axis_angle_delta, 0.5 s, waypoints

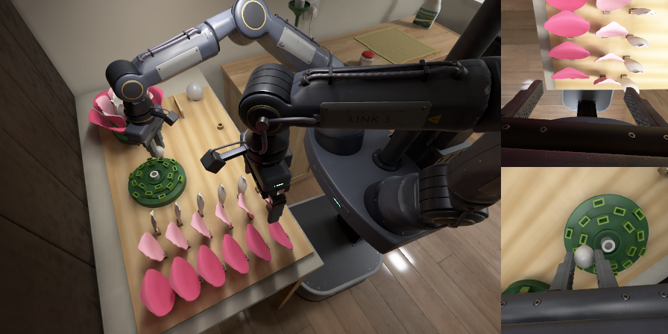R 632 -229 135, -1 1 -100, 57 82 0, 26. L 441 69 257, 0 0 -100, 0 -100 0, 110. Base. Camera 558 297 684, -22 -55 -80, -93 36 2

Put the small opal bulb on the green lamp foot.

right position: 3.9 2.6 -2.0; rotation: -0.03 -0.08 1.00 7.2; gripper: 2.1
left position: 0.0 0.0 0.0
